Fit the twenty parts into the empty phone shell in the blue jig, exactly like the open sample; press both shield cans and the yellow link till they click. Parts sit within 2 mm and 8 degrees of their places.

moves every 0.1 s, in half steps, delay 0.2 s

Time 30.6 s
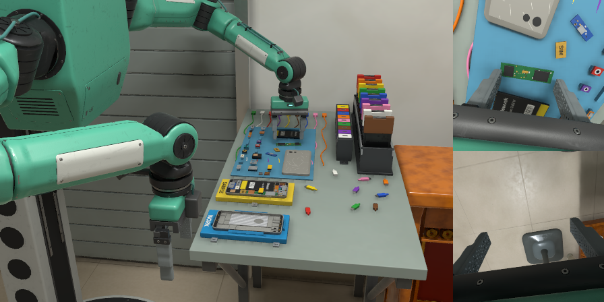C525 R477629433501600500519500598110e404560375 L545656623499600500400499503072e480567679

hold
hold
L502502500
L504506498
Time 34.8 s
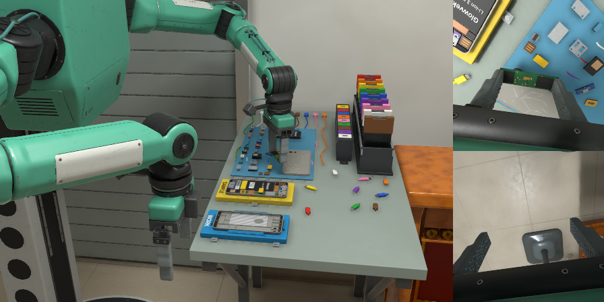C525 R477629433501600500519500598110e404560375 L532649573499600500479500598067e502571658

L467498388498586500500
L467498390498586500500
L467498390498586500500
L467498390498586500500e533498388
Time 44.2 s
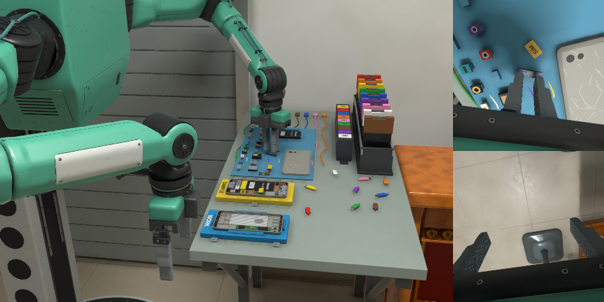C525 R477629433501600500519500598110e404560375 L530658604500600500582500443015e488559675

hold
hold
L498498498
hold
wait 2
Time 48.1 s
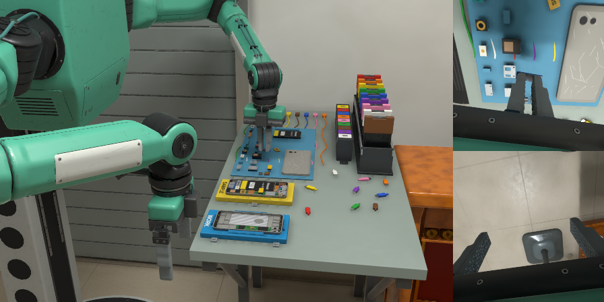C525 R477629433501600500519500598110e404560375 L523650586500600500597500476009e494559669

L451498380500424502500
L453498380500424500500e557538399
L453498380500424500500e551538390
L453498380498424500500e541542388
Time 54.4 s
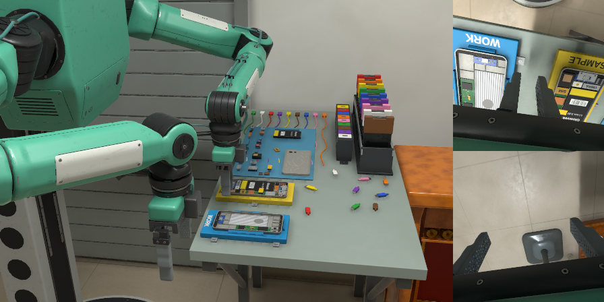C525 R477629433501600500519500598110e404560375 L498650531500600500518500598021e516583621

L517500616500498500500e453470614
L517500616
L517498618
L517500616
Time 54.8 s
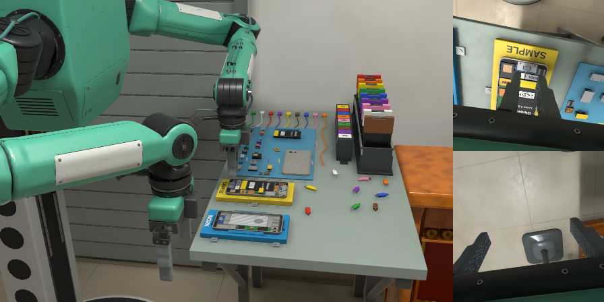C525 R477629432501600500519500598110e404560375 L502649555500600500517500599021e508577646

L515502616
L515504614e425464579
L515510600e433468565
L513518582e446482545
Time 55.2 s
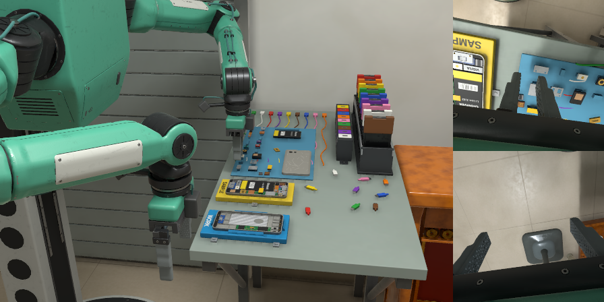C525 R477629433501600500519500598110e404560375 L506650580499600500517500599021e492570668

L507530558e466494526
L504536536
L502524516
L500508504
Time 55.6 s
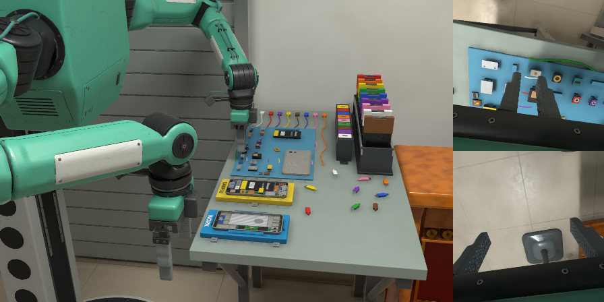C525 R477629433501600500519500598110e404560375 L508654598499600500517500599021e480565679

hold
hold
hold
hold
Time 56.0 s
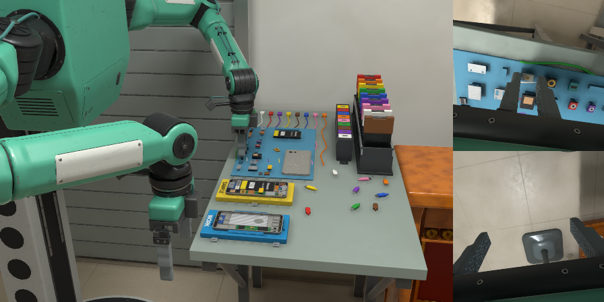C525 R477629433501600500519500598110e404560375 L509657600499600500517500599021e479566680

hold
L498498498
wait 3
L500500500500502500500
L500502500500504500500
L498506502
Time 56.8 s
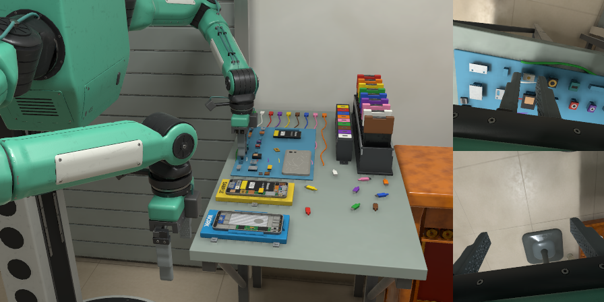C525 R477629433501600500519500598110e404560375 L509657599499600500517500599021e479566680

L498508502
L498508500
L498506500
hold
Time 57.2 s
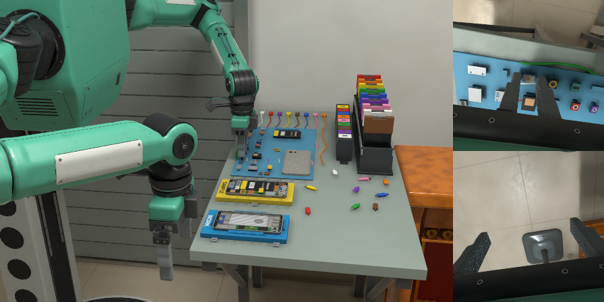C525 R477629433501600500519500598110e404560375 L509658600499600500519500598021e480567679

hold
hold
L498498500500500498497
L498498500500500498496
L498500502500500500500
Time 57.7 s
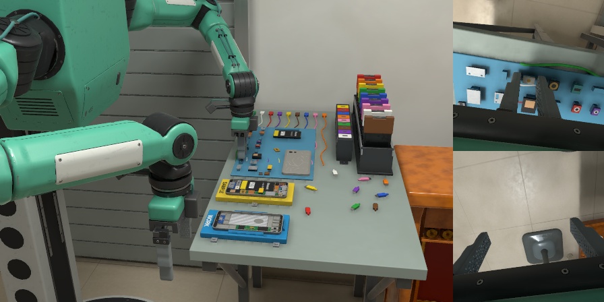C525 R477629433501600500519500598110e404560375 L509659599499600500518500598021e480567679

L500500502500500500497
hold
hold
L498498500
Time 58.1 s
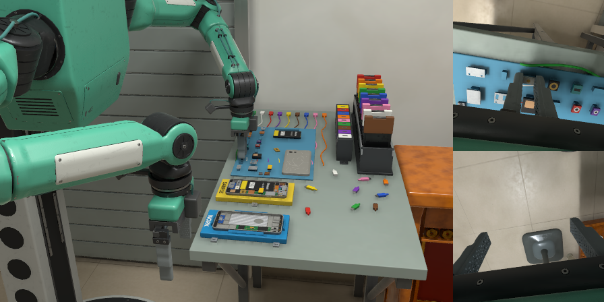C525 R477629433501600500519500598110e404560375 L509659600500600500518500598016e480567679

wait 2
L498488500
L498474498
L496464482
L492462460
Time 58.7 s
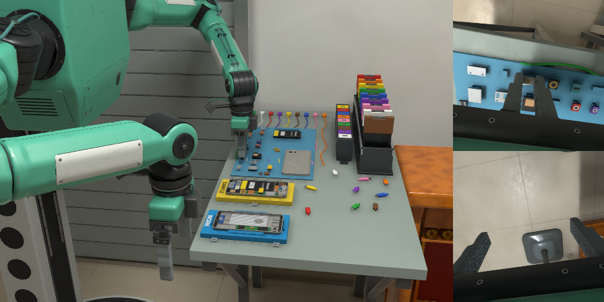C525 R477629433501600500519500598110e404560375 L509658599500600500518500598016e480567679

L489468428
L485476402e575520433
L483486386e585526417
L483492382e583532405
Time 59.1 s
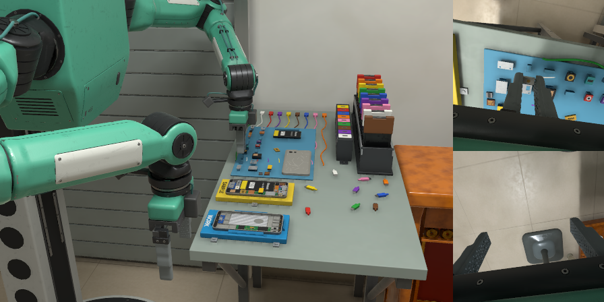C525 R477629433501600500519500598110e404560375 L507651588500600500518500598016e485567676

L481496382e577536397
L481498384e569534391
L481498384e561532387
L481498382e553530383
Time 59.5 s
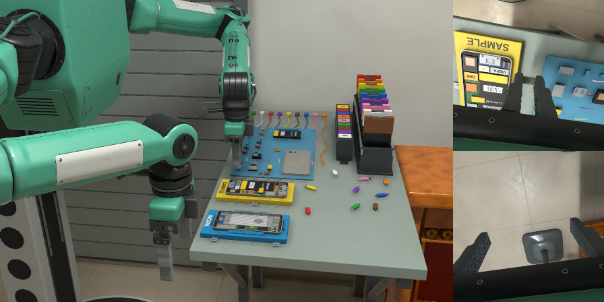C525 R477629433501600500519500598110e404560375 L504649563500600501518499598016e502574656

L481498382500498500500e545528380
L481498384e535526380
L483500384e525524380
L483502386498500500500e517520382
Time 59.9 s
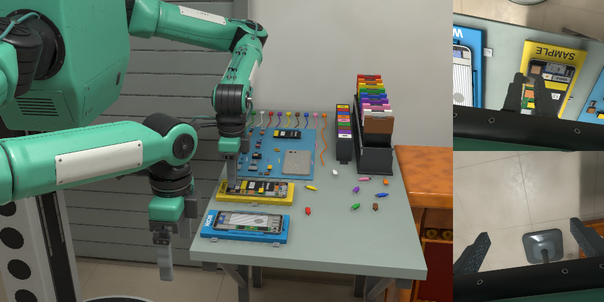C525 R477629432501600500519500598110e404560375 L501649538500600501518499598016e514580631

L485508400
L487516418
L491526444
L492532468
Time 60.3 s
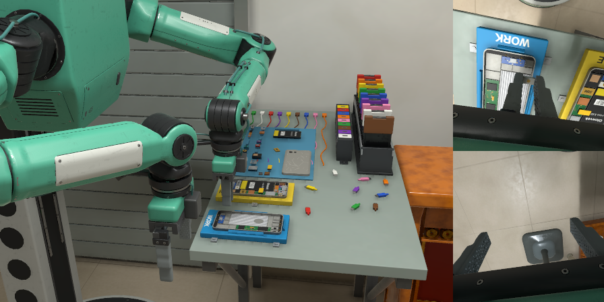C525 R477629432501600500519500598110e404560375 L498651514500600501517499598016e518585606

L496522488
hold
hold
hold
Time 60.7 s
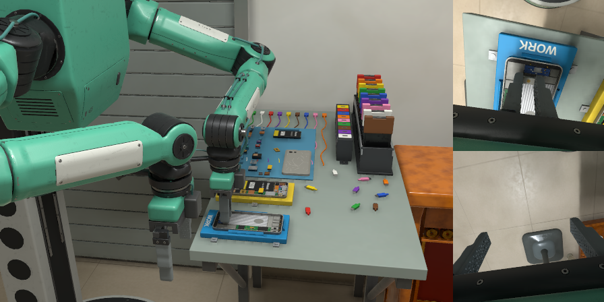C525 R477629432501600500519500598110e404560375 L497656508500600501518499598016e516589597

hold
hold
L500498504
hold
L498498504
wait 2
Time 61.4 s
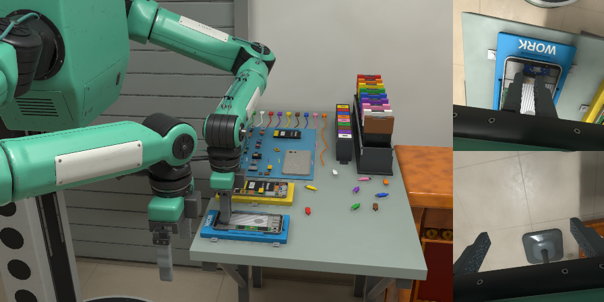C525 R477629432501600500519500598110e404560375 L497656508500600500518500598016e516589597

L498502502
L500504500
L500508500
L498510502
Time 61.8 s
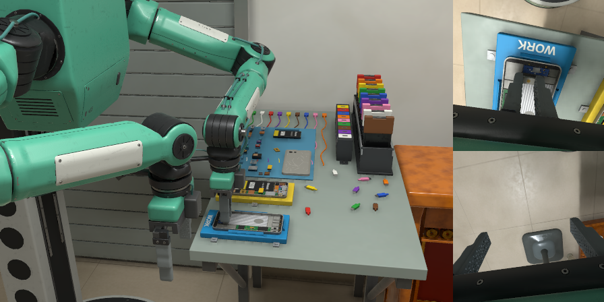C525 R477629432501600500519500598110e404560375 L497657508500600500518500598016e516589598

L498508502
hold
hold
L500496502
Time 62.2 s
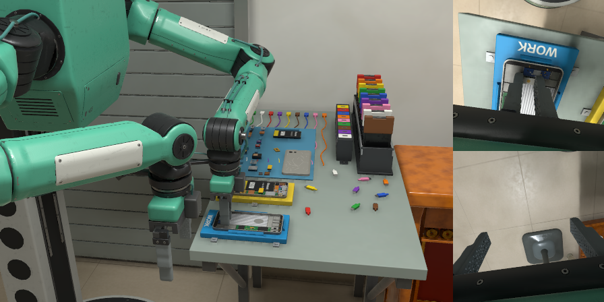C525 R477629432501600500519500598110e404560375 L497658508500600501518500598016e516590597

hold
L500498502
L500502502
hold
L498500502
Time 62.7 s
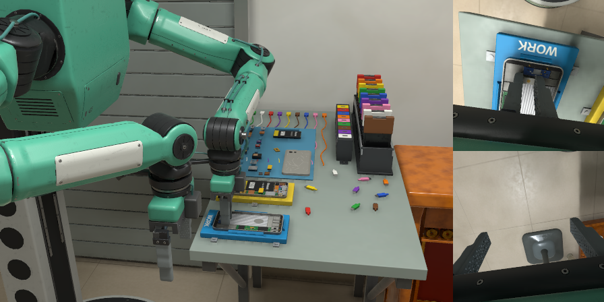C525 R477629432501600500519500598110e404560375 L497658508500600500518500598016e516590597

hold
hold
L498500502500500500504
hold
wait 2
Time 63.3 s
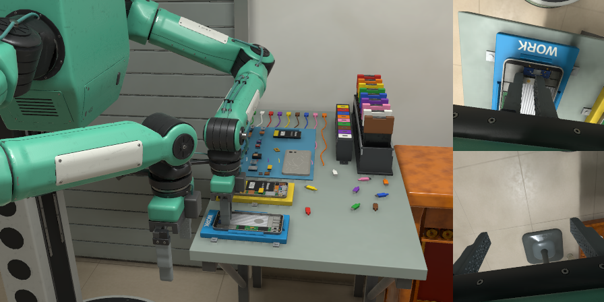C525 R477629432501600500519500598110e404560375 L497658508500600501518499598020e516590597

L498494502
L498482502
L500476502
hold
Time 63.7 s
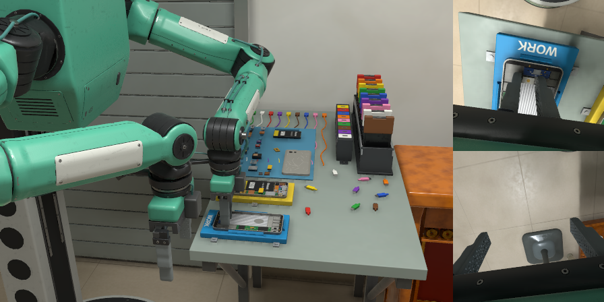C525 R477629432501600500519500598110e404560375 L497658508500600501518499598020e516590597

L498496502
hold
hold
L502484522500506500495e508480518
L506472546500514500500
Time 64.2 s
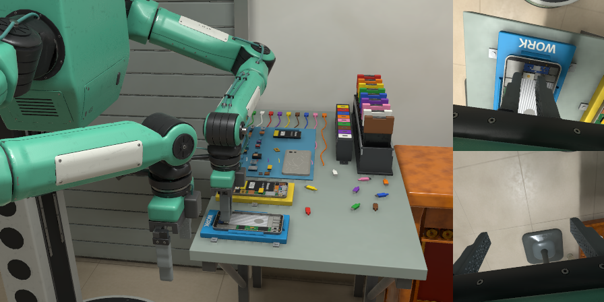C525 R477629432501600500519500598110e404560375 L497655508500600501518499598020e516589597

L511472580500522500500
L513480606500530500500
L517486620500536500500
L517492624500538500500e483462622
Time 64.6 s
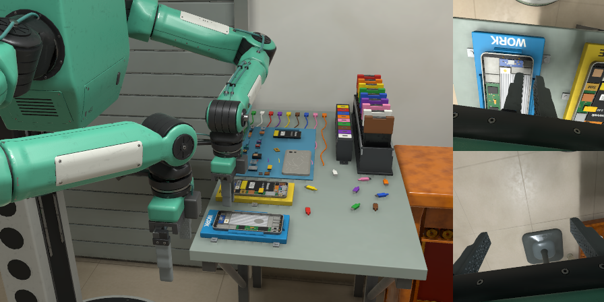C525 R477629432501600500519500598110e404560375 L499651520500600501529499596015e518584606

L517498626500536500500e473460622
L519498624500536500500e463462622
L519500626500538500500e453460620
L519498626500538500500
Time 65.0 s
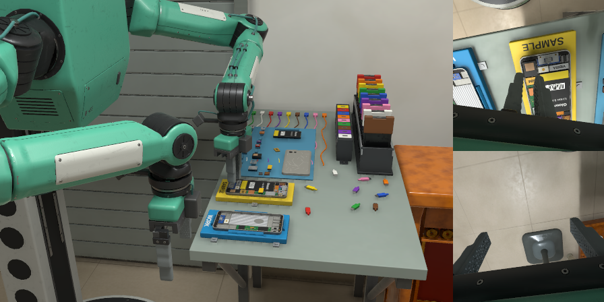C525 R477629432501600500519500598110e404560375 L503649546500600500554500584015e514576633

L517500626502538500500
L517500626502538500500
L519498626500536500500
L517498626500536500500e415460587
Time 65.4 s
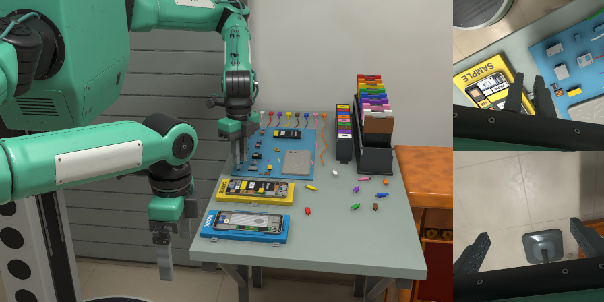C525 R477629433501600500519500598110e404560375 L506650573500600500576500566015e502568658

L517500624502538500500
L519500624502538498500
L519498626500538498500
L517498626500538500500
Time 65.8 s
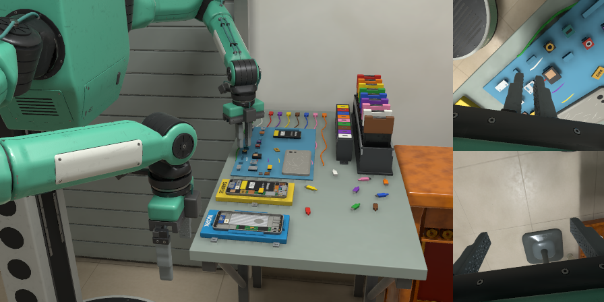C525 R477629433501600500519500598110e404560375 L510649599500600500590500543015e483560678

L517498624502538500500
L519500624502538500500
L519500624502538500500
L517502622500538500500
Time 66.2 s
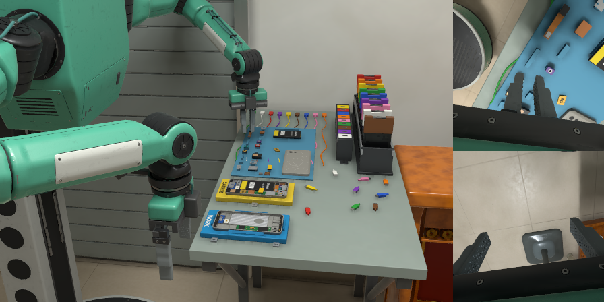C525 R477629433501600500519500598110e404560375 L514649626500600500599500516015e463556690

L515510608500534498500
L511518590502528498500
L507528562502520500500
L504534536502512500500
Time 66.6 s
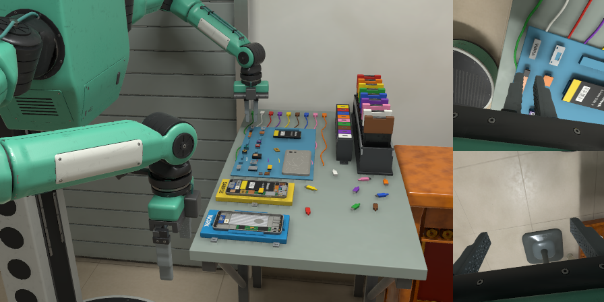C525 R477629433501600500519500598110e404560375 L518651651500600500600500491015e450553695

L502522516
hold
L498498498
hold
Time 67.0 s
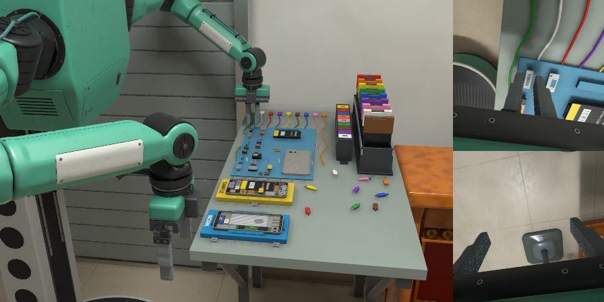C525 R477629433501600500519500598110e404560375 L519657658500600500599500483015e449553695

hold
hold
L498498498
L498498496
hold
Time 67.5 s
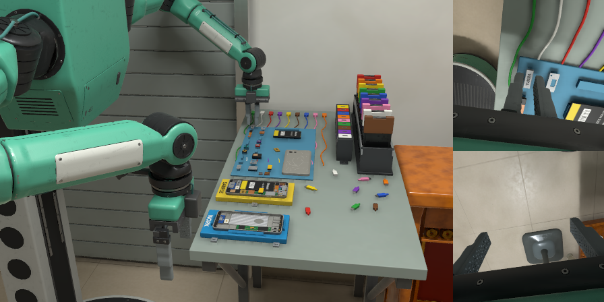C525 R477629433501600500519500598110e404560375 L519657658500600501599500483015e449553695

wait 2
L498500500
L498502500498502500500
L498506500
L498508500
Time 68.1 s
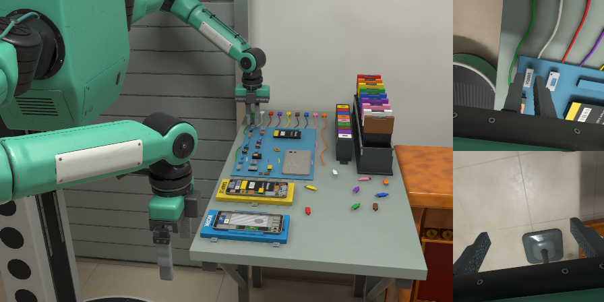C525 R477629433501600500519500598110e404560375 L519657657500600501599500483015e450553695

L498508500
L498506500
hold
hold
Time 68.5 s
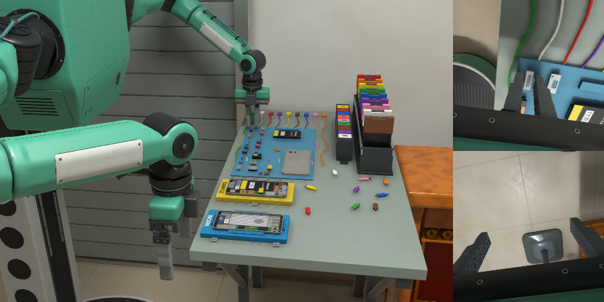C525 R477629433501600500519500598110e404560375 L519659657500600500598500483015e450554694

hold
L498498500500500500497
L500498500500500500496
hold
L498498500500500500497
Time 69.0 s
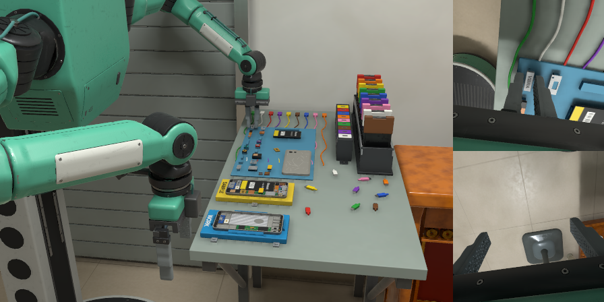C525 R477629433501600500519500598110e404560375 L519659657500600500598500483011e450554694

hold
hold
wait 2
L498486500
L498474496
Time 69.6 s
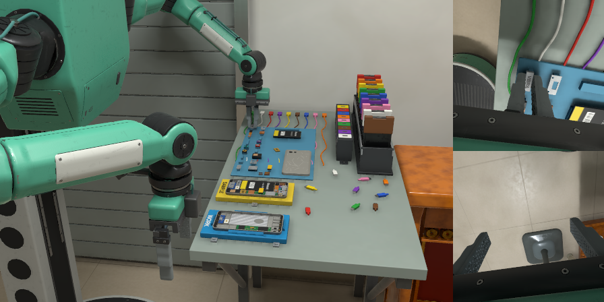C525 R477629433501600500519500598110e404560375 L519659657499600500598500483009e451554694

L496466478
L492464452
L487466420
L483474392
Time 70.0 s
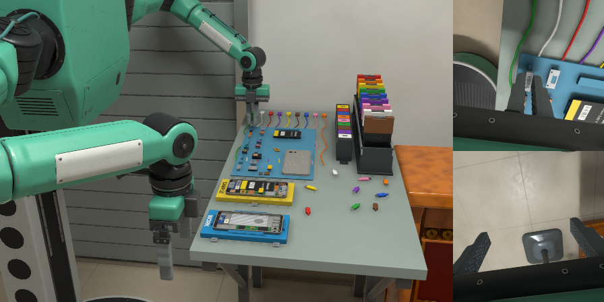C525 R477629433501600500519500598110e404560375 L519655656499600500598500483009e449553695

L479486376e564508481
L479494370e578508473
L479496368e588514463
L477498368e594518455
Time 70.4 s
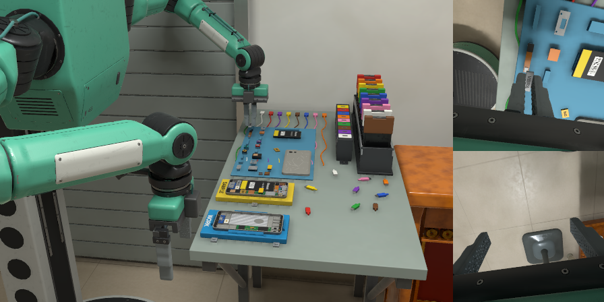C525 R477629433501600500519500598110e404560375 L516650635499600500598501483009e456554692

L477498370
L477498370
L477498370
L479498370e603524411
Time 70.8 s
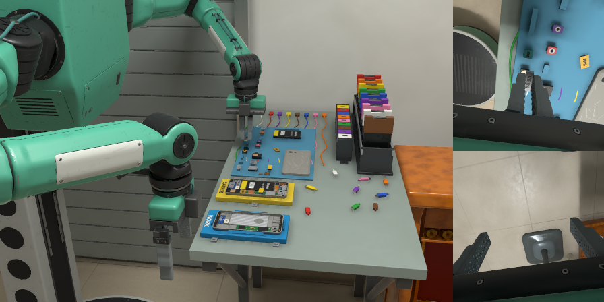C525 R477629433501600500519500598110e404560375 L512650607500600500598500483009e476558683

L477500370
L477498370
L477498370
L479498370e575526375
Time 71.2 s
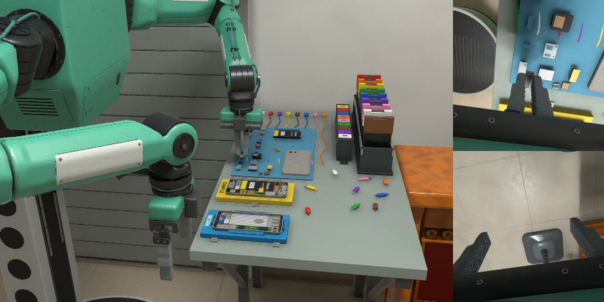C525 R477629433501600500519500598110e404560375 L508650579500600501598500482009e497563665

L479500370
L479498372
L477500372
L477502374500500500500
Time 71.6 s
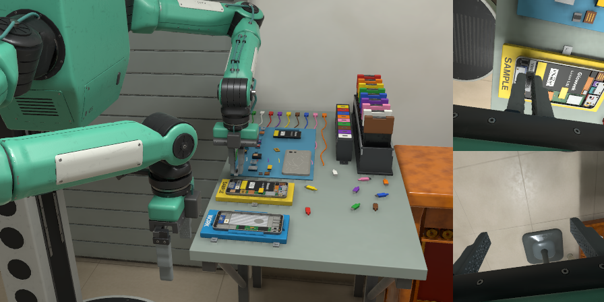C525 R477629432501600500519500598110e404560375 L504650550500600501598500483009e513570638

L479508388e519522380
L485516408e509518402
L491526438
L492532466
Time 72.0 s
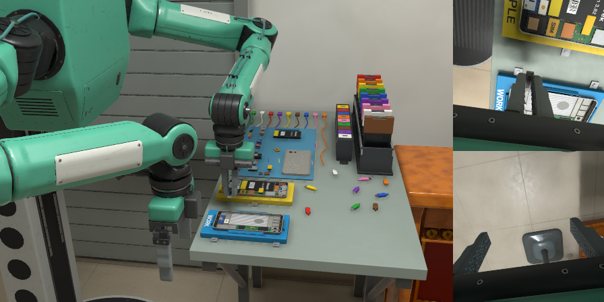C525 R477629432501600500519500598110e404560375 L499651524499600502598501483009e520576611

L496522488
hold
hold
L498498502
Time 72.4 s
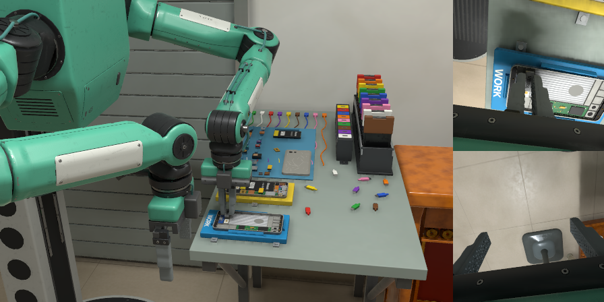C525 R477629432501600500519500598110e404560375 L498656514500600501598501483009e520580601

hold
hold
L498498504
L498498506
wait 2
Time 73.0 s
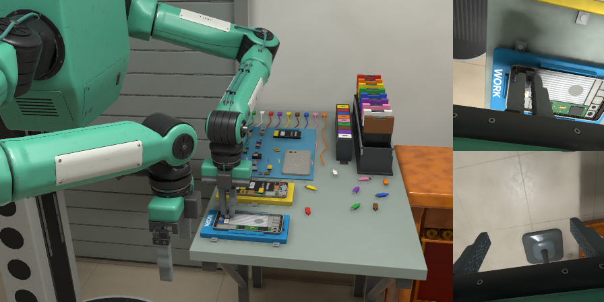C525 R477629432501600500519500598110e404560375 L498656514500600501598501482009e520580601

hold
L500500502
L500504500
L500508500
L498510502
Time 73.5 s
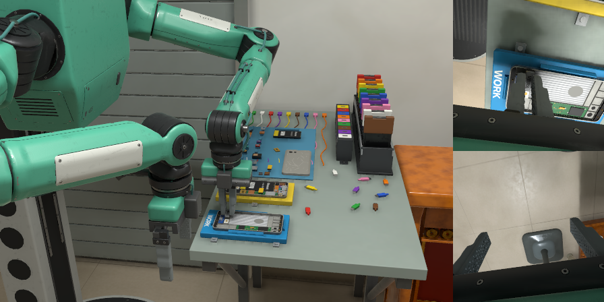C525 R477629432501600500519500598110e404560375 L498657514500600501598501482009e520580601

hold
hold
hold
hold
